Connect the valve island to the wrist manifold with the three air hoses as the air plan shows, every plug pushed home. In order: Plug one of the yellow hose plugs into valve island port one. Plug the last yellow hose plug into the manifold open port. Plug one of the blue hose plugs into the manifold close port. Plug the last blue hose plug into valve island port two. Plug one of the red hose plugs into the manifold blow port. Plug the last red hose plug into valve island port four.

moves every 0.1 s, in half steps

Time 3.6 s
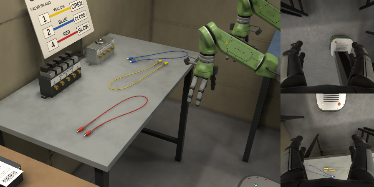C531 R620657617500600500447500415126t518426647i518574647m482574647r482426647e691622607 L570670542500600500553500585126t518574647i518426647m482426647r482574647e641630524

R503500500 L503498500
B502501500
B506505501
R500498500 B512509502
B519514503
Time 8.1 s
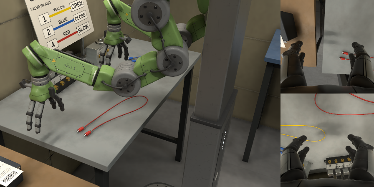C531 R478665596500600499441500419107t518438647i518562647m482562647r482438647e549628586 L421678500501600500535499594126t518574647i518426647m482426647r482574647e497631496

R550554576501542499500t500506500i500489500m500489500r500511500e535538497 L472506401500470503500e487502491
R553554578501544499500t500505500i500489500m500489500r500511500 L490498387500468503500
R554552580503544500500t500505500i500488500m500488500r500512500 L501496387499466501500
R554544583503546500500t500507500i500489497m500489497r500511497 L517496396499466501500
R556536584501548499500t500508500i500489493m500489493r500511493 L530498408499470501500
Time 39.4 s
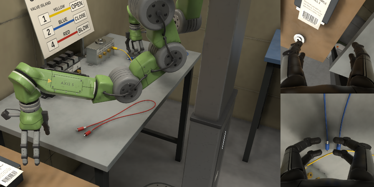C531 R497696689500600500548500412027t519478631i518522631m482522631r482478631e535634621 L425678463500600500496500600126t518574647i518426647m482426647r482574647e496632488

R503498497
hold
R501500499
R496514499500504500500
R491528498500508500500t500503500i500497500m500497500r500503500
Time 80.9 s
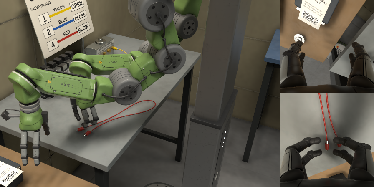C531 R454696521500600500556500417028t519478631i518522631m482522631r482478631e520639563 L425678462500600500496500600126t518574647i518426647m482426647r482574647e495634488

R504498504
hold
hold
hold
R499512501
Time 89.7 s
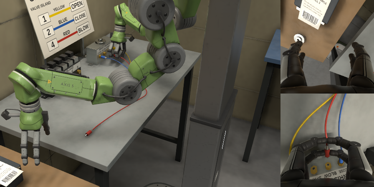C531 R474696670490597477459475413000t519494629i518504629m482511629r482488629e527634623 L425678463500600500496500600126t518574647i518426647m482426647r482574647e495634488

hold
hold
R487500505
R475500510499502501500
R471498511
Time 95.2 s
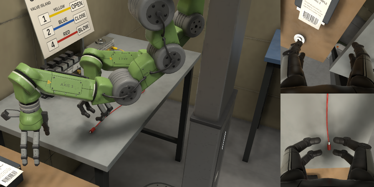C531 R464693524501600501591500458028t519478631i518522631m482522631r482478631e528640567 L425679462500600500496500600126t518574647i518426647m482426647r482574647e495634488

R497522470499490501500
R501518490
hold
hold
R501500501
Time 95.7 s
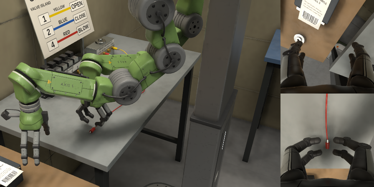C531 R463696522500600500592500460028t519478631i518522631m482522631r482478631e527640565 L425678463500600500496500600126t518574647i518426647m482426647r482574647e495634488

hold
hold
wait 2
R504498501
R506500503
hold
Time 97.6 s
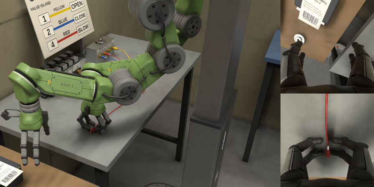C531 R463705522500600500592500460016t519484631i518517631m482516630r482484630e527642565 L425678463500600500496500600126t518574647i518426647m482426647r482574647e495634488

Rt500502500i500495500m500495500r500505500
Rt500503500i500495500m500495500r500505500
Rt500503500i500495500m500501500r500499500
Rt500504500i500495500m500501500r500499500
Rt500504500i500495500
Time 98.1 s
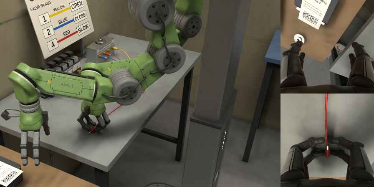C531 R463705522500600500592500460005t519488630i518509630m482514631r482486630e527642566 L425678463500600500496500600126t518574647i518426647m482426647r482574647e495634488

Rt500504500i500495500
Rt500504500i500495500
Rt500504500i500495500
Rt500504500i500494500
Rt500502498i500495497m500495498r500505498
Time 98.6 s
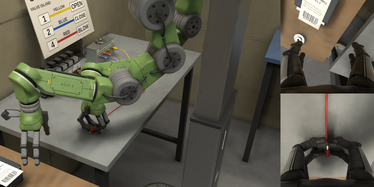C531 R463705522500600500592500460000t519491632i518507632m482514631r482486631e527642565 L425678463500600500496500600126t518574647i518426647m482426647r482574647e495634488

Rt500508494i500487491m500487493r500513493
Rt500512490i500480485m500480488r500520488
Rt500513490i500480485m500481487r500520487
Rt500512491m500482488r500519488
Rt500512492i500481487m500482489
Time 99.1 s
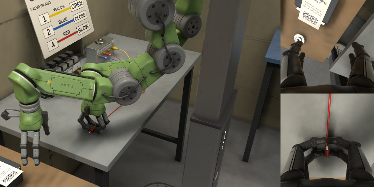C531 R463706522500600500592500460000t519492629i518505629m482511629r482488629e527642566 L425678463500600500496500600126t518574647i518426647m482426647r482574647e495634488

R504500501
R504490501
R503472500
R500456508499504501500
R501448523500512500500
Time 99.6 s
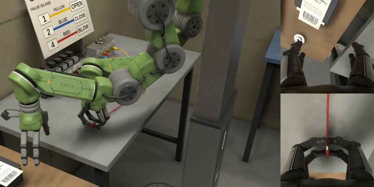C531 R463699523500600500591500458000t519493630i518505630m482511629r482488629e527641566 L425679463500600500496500600126t518574647i518426647m482426647r482574647e495634488

R501452547500526500500
R499466575500544500500
R498478596501556499500
R497482603501562499500
R497484603501562499500
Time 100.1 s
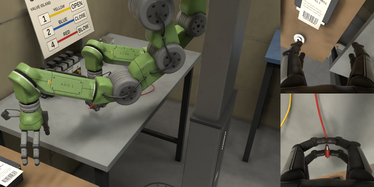C531 R463692545500600499563499423000t519493629i518504630m482511629r482488629e532642574 L425678463500600500496500600126t518574647i518426647m482426647r482574647e495634488

R497486603501562499500
R496490602503562500500
R493492602503562500500
R492496604503562500500
R493500602500564500500
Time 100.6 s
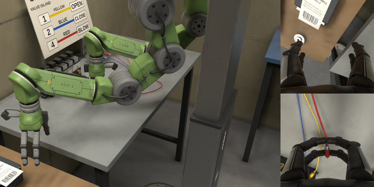C531 R460690572500600500511500401000t519493629i518504629m482511629r482488629e535644582 L425678463500600500496500600126t518574647i518426647m482426647r482574647e495634488

R490502602500564500500
R487500602503562500500
R481504597503556500500
R472508586503546500500
R459514571501532501500
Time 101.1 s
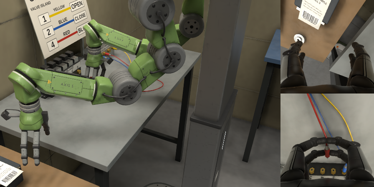C531 R454691597500600500462500408000t519493629i518504629m482511629r482488629e530644588 L425678463500600500496500600126t518574647i518426647m482426647r482574647e495634488

R446520553501516501500
R446520535501506501500
R458514522
R475508512
R489504506
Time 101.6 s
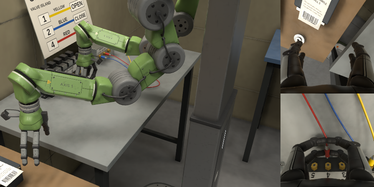C531 R443696604501600500457500410000t519493629i518504629m482511629r482488629e519641591 L425679463500600500496500600126t518574647i518426647m482426647r482574647e495634488

hold
hold
hold
hold
R489500506500502500500
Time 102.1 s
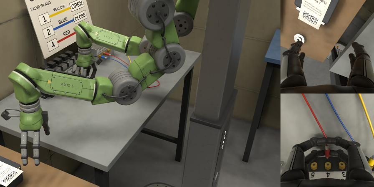C531 R442696605500600500457500410000t519493629i518504629m482511629r482488629e519641591 L425678463500600500496500600126t518574647i518426647m482426647r482574647e495634488

R476500511500504500500
R474498514500504500500
R478498512500504500500
R479498511
R483498509
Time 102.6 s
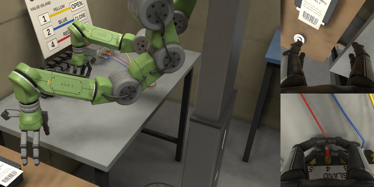C531 R435696607501600500455500411000t519493629i518504629m482511629r482488629e512638593 L425678463500600500496500600126t518574647i518426647m482426647r482574647e495634488

R485498511
R479494514
R475494515
R471494517
R475494515
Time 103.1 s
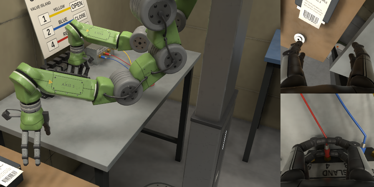C531 R433696609501600500454500411000t519493629i518503629m482511629r482488629e507636594 L426678462500600500496500600126t518574647i518426647m482426647r482574647e495634488

R482494513
R488496510
R497496506
R503496503
R508498500
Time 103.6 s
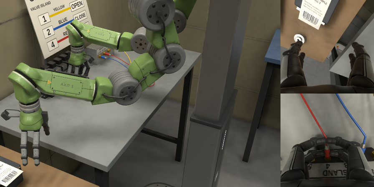C531 R433696608500600500455500411000t519493629i518504629m482511629r482488629e509637594 L425679463500600500496500600126t518574647i518426647m482426647r482574647e495634488

R508498500
hold
hold
R504498501t500510493i500485489m500484490r500517490
R500498503t500502497i500496495m500493495r500508495
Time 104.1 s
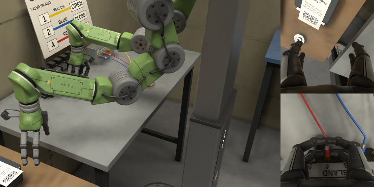C531 R433696609500600500455500411000t519493629i518504629m482512629r482488629e510637594 L425678463500600500496500600126t518574647i518426647m482426647r482574647e495634488

R500498503t500491501i500510500m500503500r500497500
R501496501t500488502i500515501m500507501r500493501
R506480500t500488502i500516502m500507502r500492501
R515464495m500506501r500494501
R536460484t500499500i500504501m500502501r500498501
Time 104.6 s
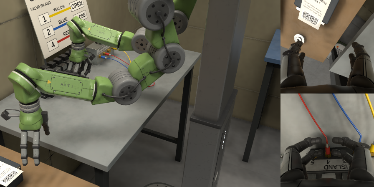C531 R435692608500600500455500411023t519480631i518519631m482519630r482481630e510637594 L425678463500600500496500600126t518574647i518426647m482426647r482574647e495634488

R561466469t499500500m500501500
R586470457t500495500i500505500m500506500r500494500
R601470449499498499500t500489501i500511500m500511500r500489500
R608460447t500488501i500512501m500512501r500487501
R604450449500498497500i500509501r500491501
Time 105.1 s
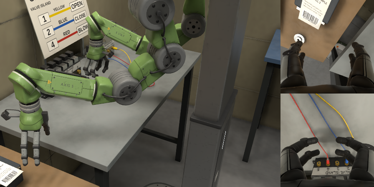C531 R459681596498600500455500410045t519469632i518530631m482530631r482470631e531642588 L425678462500600500496500600126t518574647i518426647m482426647r482574647e495634488

R591450454500498497500
R579456458498496496500
R561466469
R542476481
R522488491
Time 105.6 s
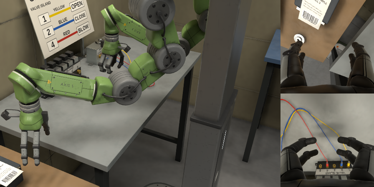C531 R475671587499600500457500410050t518467632i518533632m482532632r482467632e547638585 L425678463500600500496500600126t518574647i518426647m482426647r482574647e495634488

hold
hold
hold
hold
hold
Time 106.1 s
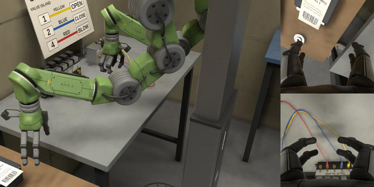C531 R476672587500600500457500410050t518467632i518533632m482532632r482467632e547637585 L425678463500600500496500600126t518574647i518426647m482426647r482574647e495634488

hold
hold
hold
hold
hold
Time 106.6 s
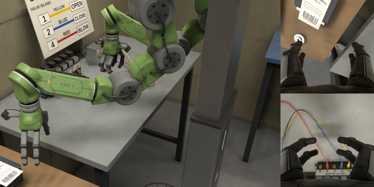C531 R476672587500600500457500410050t518467632i518533632m482532632r482467632e547637585 L425678463500600500496500600126t518574647i518426647m482426647r482574647e495634488

done
